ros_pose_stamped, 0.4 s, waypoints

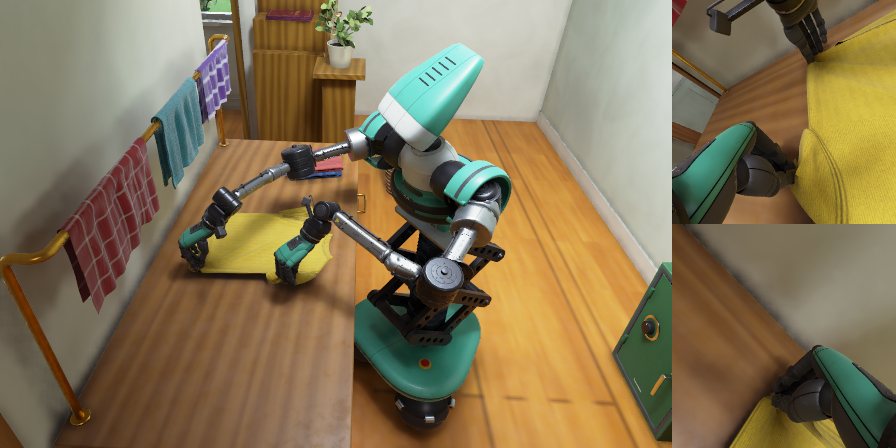R 766 -158 834, 0 0 -100, 92 -38 0, 0, tips 16 40 125, 23 53 126, 3 48 124, -12 47 121, -28 49 109. L 569 28 846, 0 0 -100, -99 14 0, 0, tips 13 -39 125, 21 -51 126, 3 -50 125, -12 -47 121, -28 -49 109. Base. Camera 995 914 1737, -44 -68 -59, -85 53 2
right_pose: {position: {x: 0.7658, y: -0.1579, z: 0.8344}, orientation: {x: 0.831, y: 0.556, z: 0.000, w: 0.002}}
right_gripper: {position: 0.0000}
right_thumb: {thumb_x: 0.0165, thumb_y: 0.0395, thumb_z: 0.1248}
right_index: {index_x: 0.0229, index_y: 0.0529, index_z: 0.1265}
right_middle: {middle_x: 0.0032, middle_y: 0.0475, middle_z: 0.1240}
right_ring: {ring_x: -0.0123, ring_y: 0.0471, ring_z: 0.1215}
right_little: {little_x: -0.0278, little_y: 0.0488, little_z: 0.1091}
left_pose: {position: {x: 0.5685, y: 0.0279, z: 0.8463}, orientation: {x: 0.658, y: -0.753, z: -0.003, w: 0.001}}
left_gripper: {position: 0.0000}
left_thumb: {thumb_x: 0.0133, thumb_y: -0.0389, thumb_z: 0.1254}
left_index: {index_x: 0.0209, index_y: -0.0512, index_z: 0.1258}
left_middle: {middle_x: 0.0033, middle_y: -0.0504, middle_z: 0.1254}
left_ring: {ring_x: -0.0122, ring_y: -0.0468, ring_z: 0.1212}
left_little: {little_x: -0.0278, little_y: -0.0486, little_z: 0.1094}
base: {forward: 0.0000, left: 0.0000, turn_left: 0.000}

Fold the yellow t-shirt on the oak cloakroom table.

right_pose: {position: {x: 0.7594, y: -0.1689, z: 0.8494}, orientation: {x: 0.838, y: 0.546, z: 0.000, w: 0.002}}
right_thumb: {thumb_x: 0.0187, thumb_y: 0.0704, thumb_z: 0.1102}
right_index: {index_x: 0.0189, index_y: 0.0322, index_z: 0.1174}
right_middle: {middle_x: 0.0044, middle_y: 0.0416, middle_z: 0.1209}
right_ring: {ring_x: -0.0123, ring_y: 0.0477, ring_z: 0.1214}
right_little: {little_x: -0.0278, little_y: 0.0491, little_z: 0.1091}
left_pose: {position: {x: 0.5545, y: 0.0055, z: 0.8766}, orientation: {x: 0.616, y: -0.788, z: -0.002, w: 0.000}}
left_thumb: {thumb_x: 0.0188, thumb_y: -0.0730, thumb_z: 0.1090}
left_index: {index_x: 0.0192, index_y: -0.0312, index_z: 0.1171}
left_middle: {middle_x: 0.0046, middle_y: -0.0415, middle_z: 0.1209}
left_ring: {ring_x: -0.0122, ring_y: -0.0471, ring_z: 0.1216}
left_little: {little_x: -0.0277, little_y: -0.0486, little_z: 0.1094}
base: {forward: 0.0001, left: -0.0001, turn_left: 0.000}
